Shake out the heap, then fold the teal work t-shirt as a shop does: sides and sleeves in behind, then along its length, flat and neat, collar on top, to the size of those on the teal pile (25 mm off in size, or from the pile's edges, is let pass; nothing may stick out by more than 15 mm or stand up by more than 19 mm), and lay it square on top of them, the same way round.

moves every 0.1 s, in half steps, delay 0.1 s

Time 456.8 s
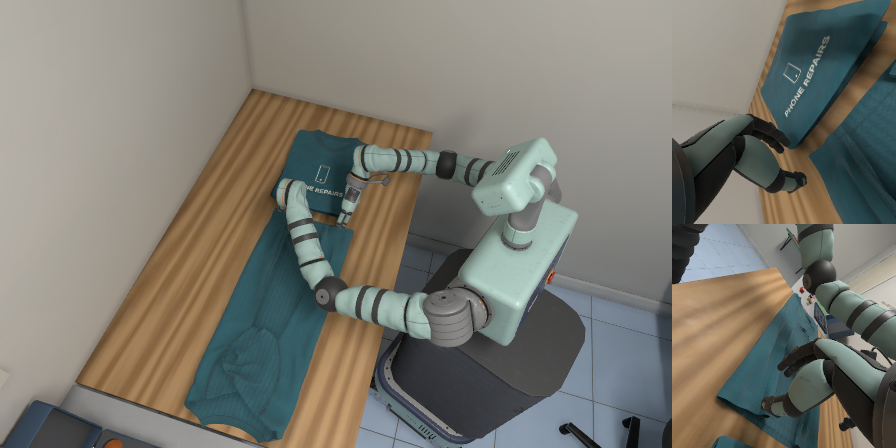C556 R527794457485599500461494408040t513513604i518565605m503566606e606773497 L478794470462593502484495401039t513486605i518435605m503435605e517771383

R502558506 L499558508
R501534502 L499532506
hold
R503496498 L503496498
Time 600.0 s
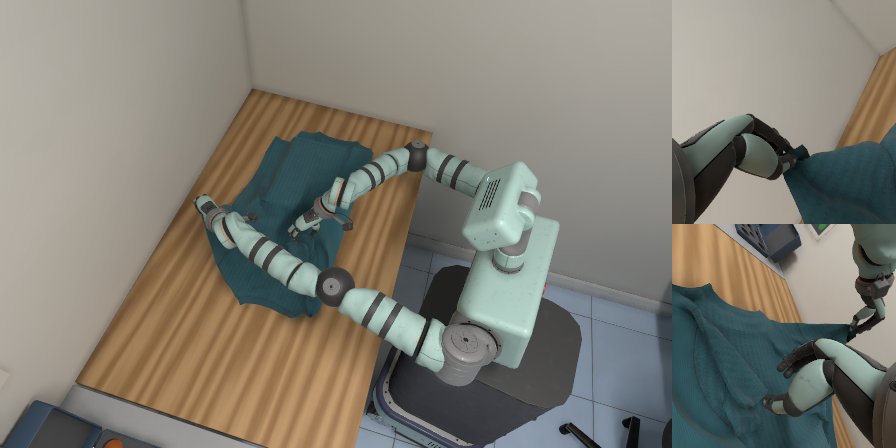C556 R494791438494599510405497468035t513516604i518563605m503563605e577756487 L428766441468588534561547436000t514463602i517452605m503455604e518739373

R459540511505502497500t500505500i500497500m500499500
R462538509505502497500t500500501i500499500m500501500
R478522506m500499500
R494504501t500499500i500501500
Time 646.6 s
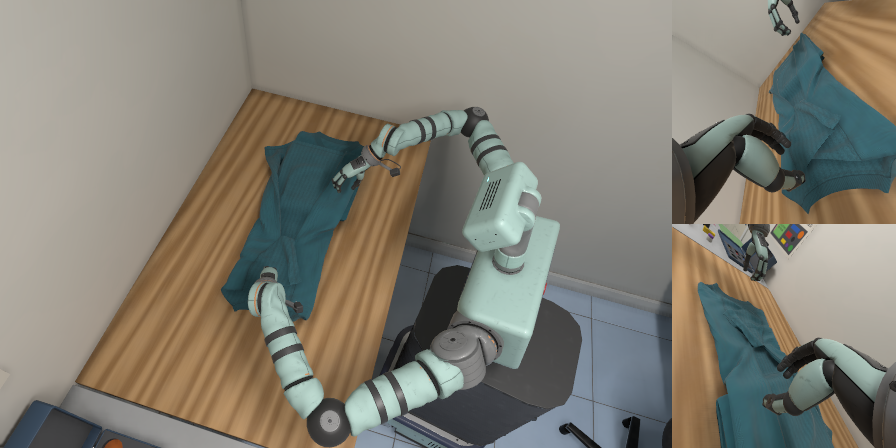C556 R526776473484599494407483469034t512516605i518563605m504563605e621744515 L472779389485598508504509400037t512485604i518436605m503436606e516746301

L454436460507510510500
L472460474505506506500t500503500
hold
L502496499
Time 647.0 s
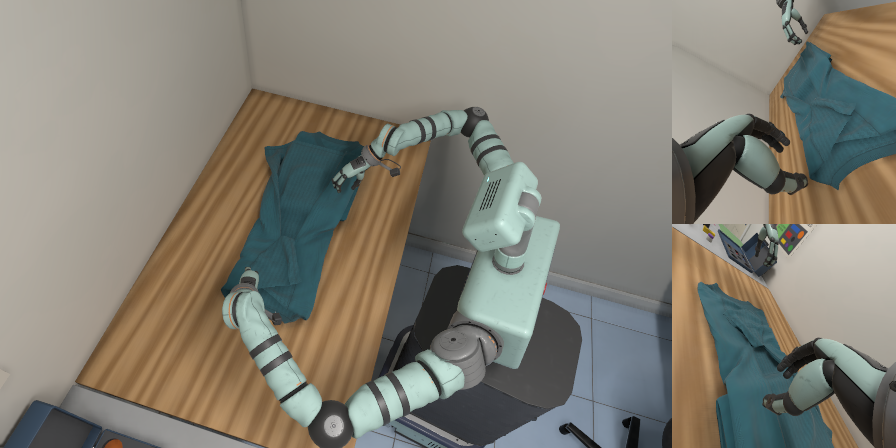C556 R526776473484599494407483469034t512516605i518563605m504563605e621744515 L463768383480597515497514401044t513489604i518433605m503433606e516744300

hold
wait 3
L504498500
hold
hold
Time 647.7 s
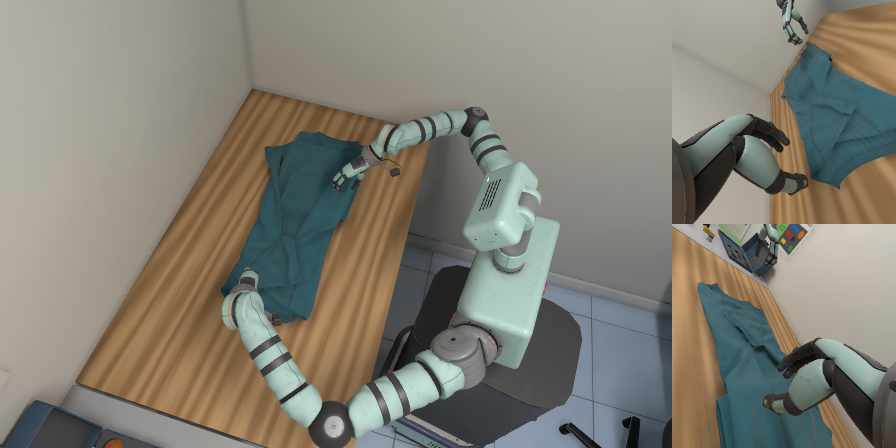C556 R526776473484599494407483469034t512516605i518563605m504563605e621744515 L464768383479597514497514401044t513489605i518433605m503432606e517744300

hold
B500496505
B500485518
B501470534
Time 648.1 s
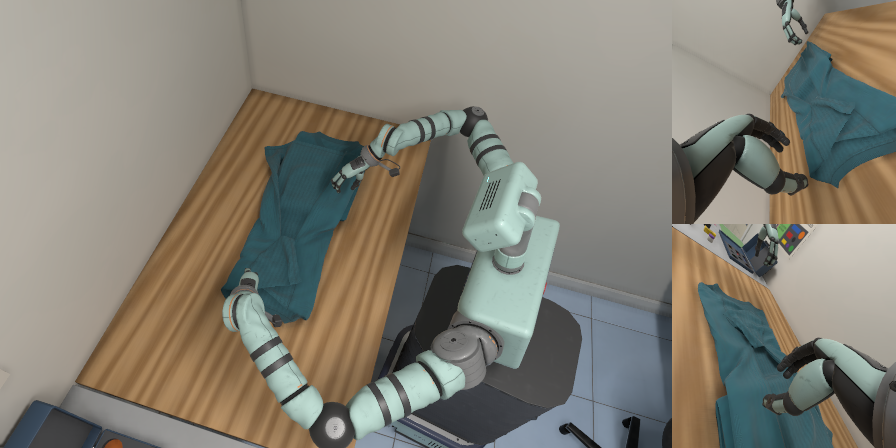C556 R526776473484599494407483467034t512516605i518563605m504563605e621744516 L464769381479597514499514401044t513489605i518433605m503432606e517744300

B502458549
B503449559
B503446562
B503449559
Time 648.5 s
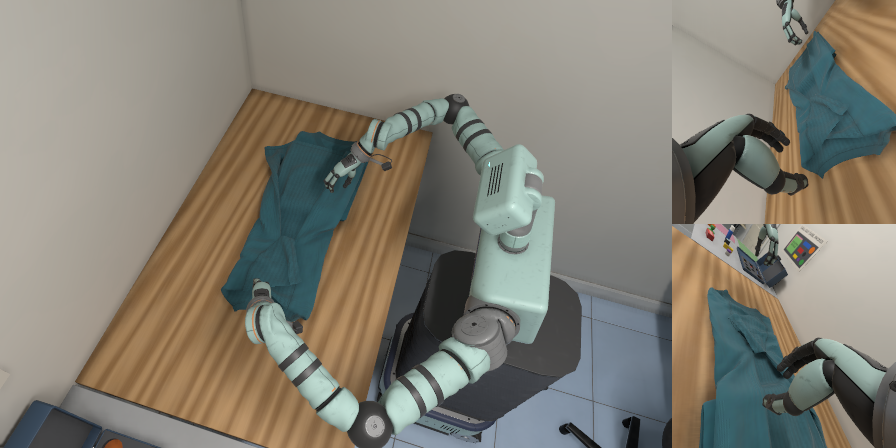C556 R519776475485599491414483451034t512516605i518563605m504563605e604744533 L474768373477597510516514402044t513489605i518433605m503432606e542744302

B502457551
B501469537
B501484519
hold
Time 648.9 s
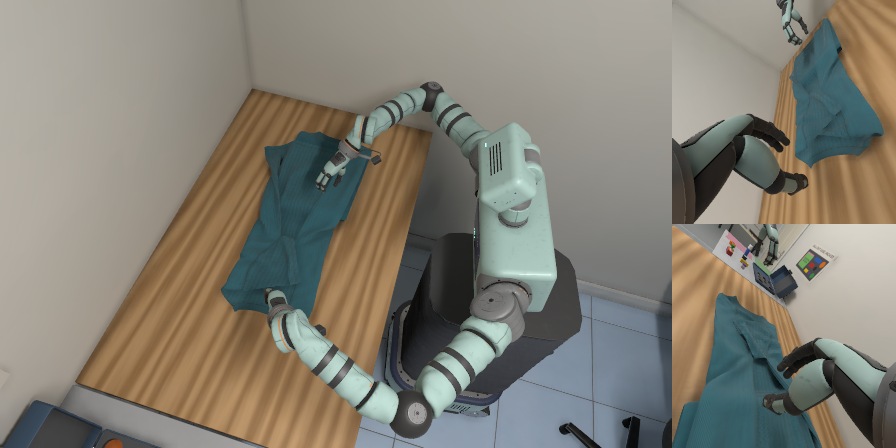C556 R513776474486598489421483442034t512516605i518563605m504563605e591744542 L481768369476597507528514405044t513489605i518433605m503432606e557744305

hold
hold
hold
hold
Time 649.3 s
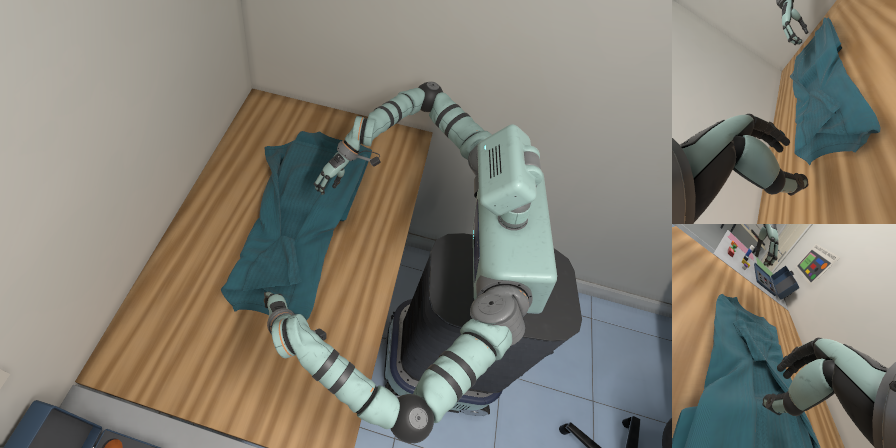C556 R513776473486599490421483442034t512516605i518563605m504563605e591744542 L481768367476597507528514405044t513489605i518433605m503432606e556744305

hold
hold
hold
R487498522500514502500
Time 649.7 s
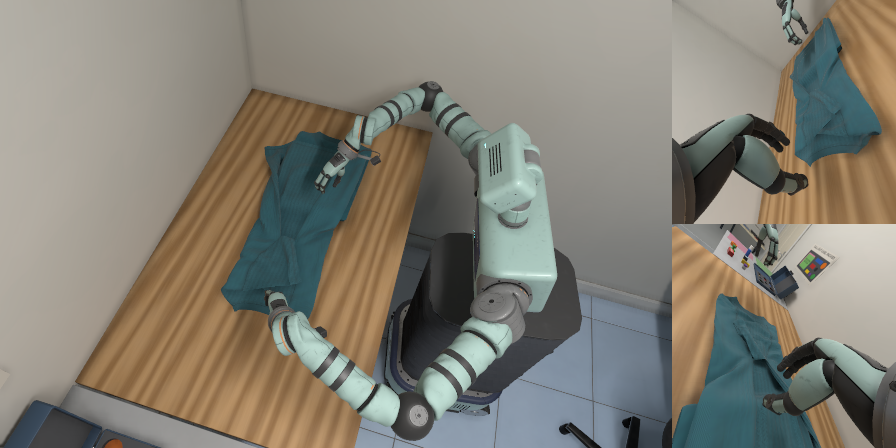C556 R513776473486599490421483442034t512516605i518563605m504563605e591744542 L481768368476597507528514405044t513489605i518433605m503432606e556744305

R473500548499528506500
R468502557497534507500
R466500555499534506500
R466500555501534508500
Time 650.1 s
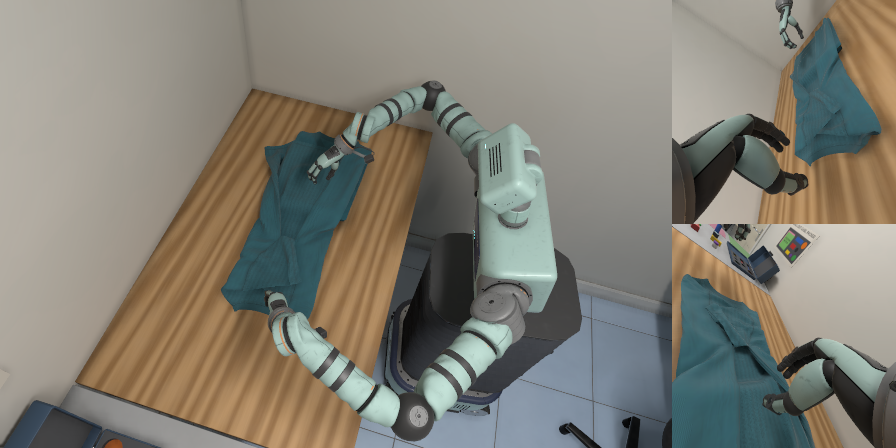C556 R505776485481598492410479462034t512516605i518563605m504563605e593744543 L481768368476597507528514405044t513489605i518433605m503432606e556744305

R467502553499534508500
R467500553499534506500
R466500555499534506500
R466500555499534508500
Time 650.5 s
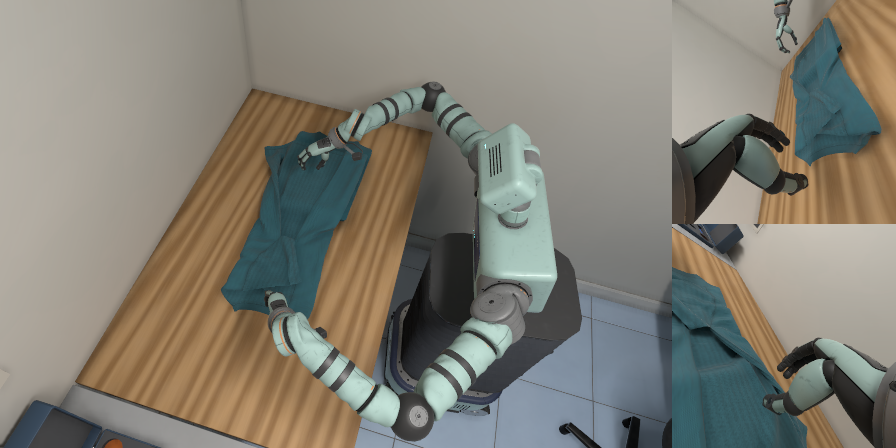C556 R497777497475597497404474487034t512516605i518563605m504563605e593745543 L481768368476597507528514405044t513489605i518433605m503432606e556744305

R467502553499534508500
R467502553501534506500
R465502553501532506500
R463512552501526506500
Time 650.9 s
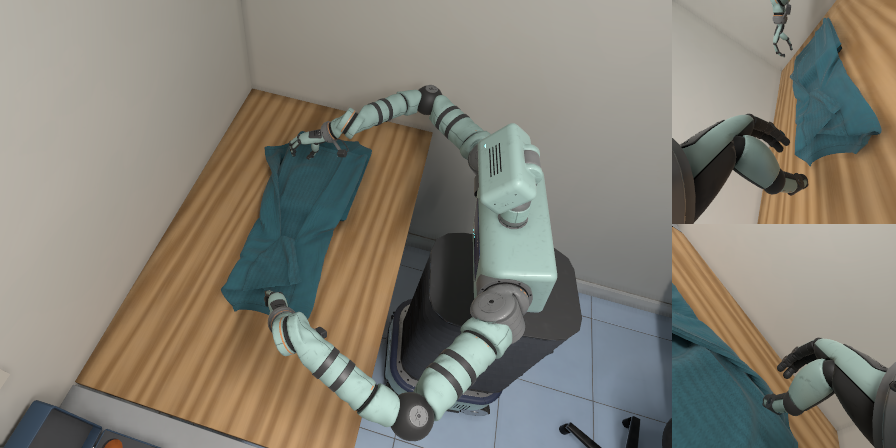C556 R489778510470595504405470512034t512516605i518563605m504563605e590748541 L481768368476597507528514405044t513489605i518433605m503432606e556744305

R463524550501520506500
R462528548503516506500
R462528548503516506500
R462528548503516506500
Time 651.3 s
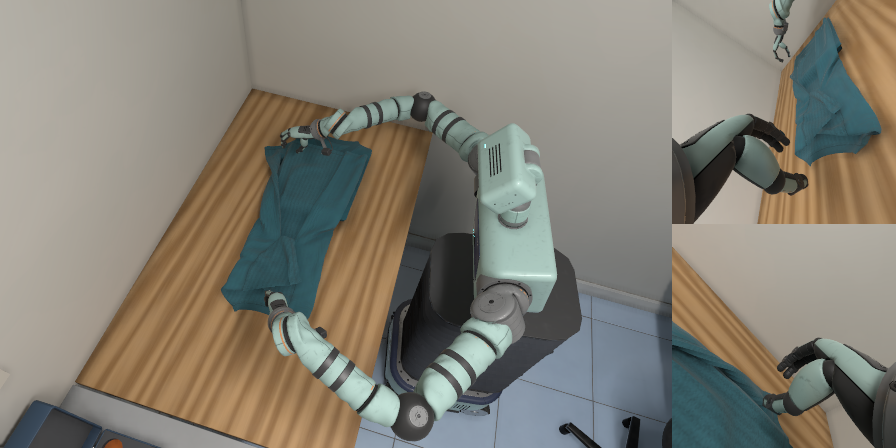C556 R480784521468594509409466524034t512516605i518563605m504563605e586753538 L481768368476597507528514405044t513489605i518433605m503432606e556744305

R462528548503516506500
R462528546503516506500
R466526543503514504500
R479514525
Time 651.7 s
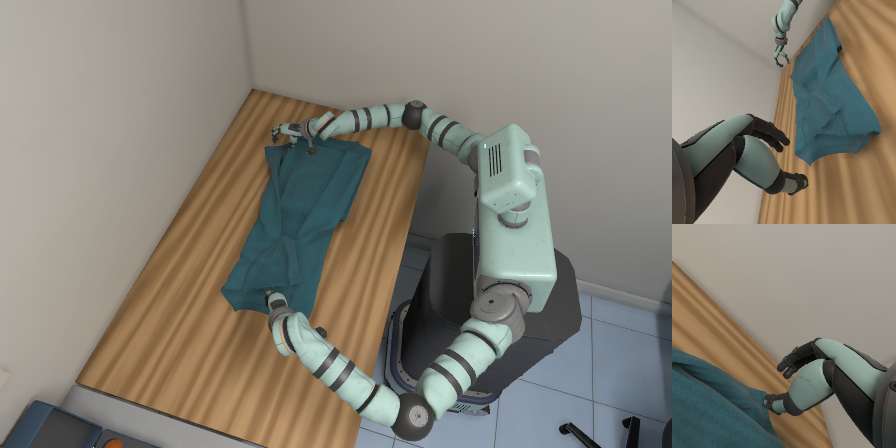C556 R471791532466593514414463535034t512516605i518563605m504563605e580757533 L481768368476597507528514405044t513489605i518433605m503432606e556744305

R495502507500502502500
hold
hold
R490502489497502494500t500498500i500501500m500501500
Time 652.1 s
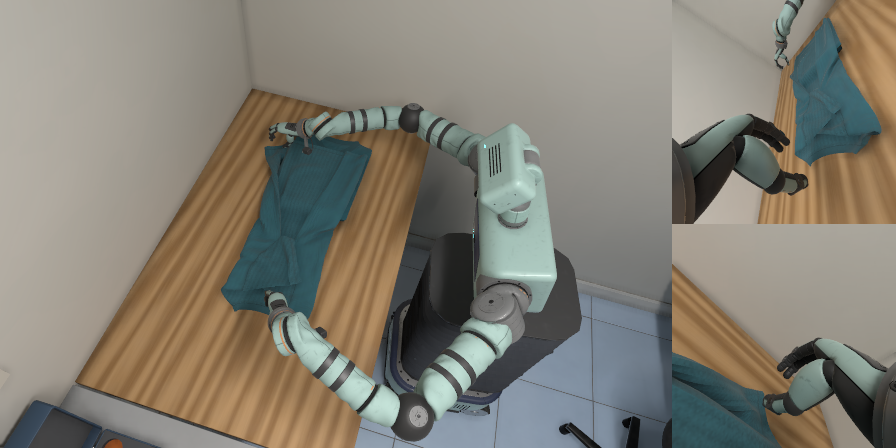C556 R470792533466593514414463535034t512516605i518563605m504563605e580758532 L481768368476597507528514405044t513489605i518433605m503432606e557744305

R477510479494506489500m500502500
R474512475494506485500i500501500
R476512475494506485500t501498500i500501500m500502500
R476510475494506485500i500501500
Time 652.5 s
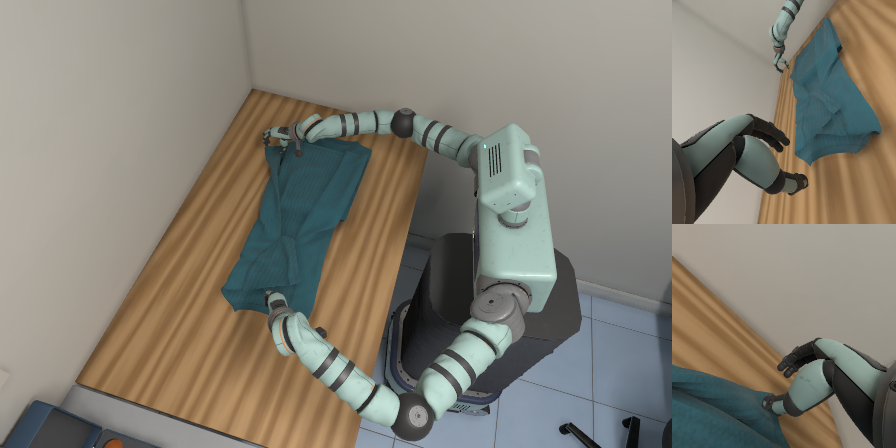C556 R465795528476597511412474541037t512514605i518564605m504565605e571758524 L481768368476597507528514405044t513489605i518433605m503432606e556744305

R479508479494506487500
R490504487497504492500
R499500494
hold
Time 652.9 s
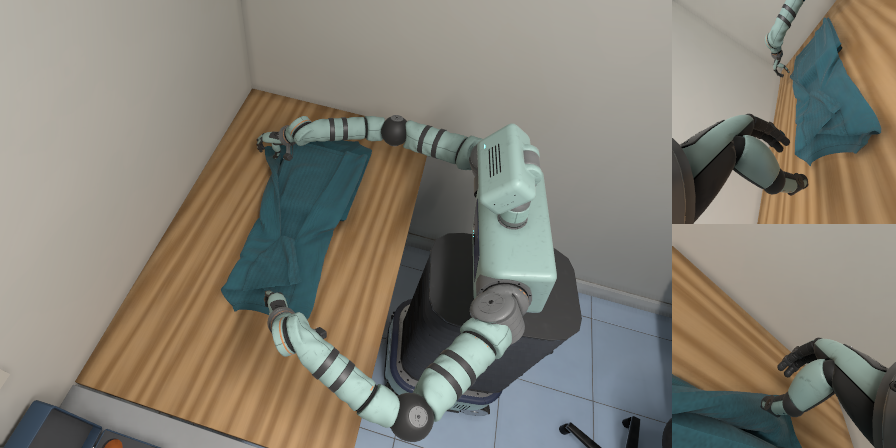C556 R462797525483598509412481544039t513513605i518565605m504565605e565757516 L481768368476597507528514405044t513489605i518433605m503432606e557744305

hold
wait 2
R504496501
R506496501
hold
